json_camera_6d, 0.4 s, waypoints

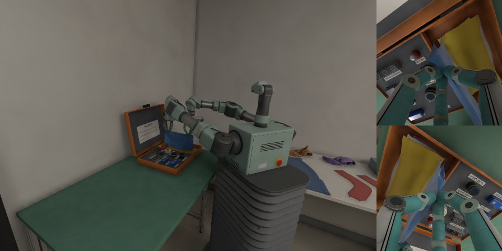R 5 63 1307, -10 95 31, -42 24 -87, 0, tips 0 -14 145, 6 1 147, -4 1 147. L -160 41 1378, -13 94 32, 42 -24 87, 2, tips 0 16 144, 4 1 147, -6 1 147. Base. Camera 622, 4 -96 -28
{"right": {"position": [0.005, 0.063, 1.307], "rotation": [0.901, 0.213, -0.377, -0.422, 0.240, -0.874], "gripper": 0.000, "thumb": [0.000, -0.014, 0.145], "index": [0.006, 0.001, 0.147], "middle": [-0.004, 0.001, 0.147]}, "left": {"position": [-0.160, 0.041, 1.378], "rotation": [-0.896, -0.253, 0.365, 0.423, -0.238, 0.874], "gripper": 0.002, "thumb": [0.000, 0.016, 0.144], "index": [0.004, 0.001, 0.147], "middle": [-0.006, 0.001, 0.147]}, "base": [0.000, 0.000, 0.000]}

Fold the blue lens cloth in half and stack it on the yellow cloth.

{"right": {"position": [0.003, 0.068, 1.306], "rotation": [0.911, 0.212, -0.354, -0.400, 0.247, -0.882], "gripper": 0.010, "thumb": [0.000, -0.003, 0.140], "index": [-0.015, -0.009, 0.132], "middle": [0.016, -0.009, 0.132]}, "left": {"position": [-0.162, 0.046, 1.374], "rotation": [-0.906, -0.245, 0.346, 0.402, -0.242, 0.883], "gripper": 0.014, "thumb": [0.000, 0.007, 0.139], "index": [-0.017, 0.010, 0.131], "middle": [0.016, 0.010, 0.132]}, "base": [0.000, 0.000, 0.000]}
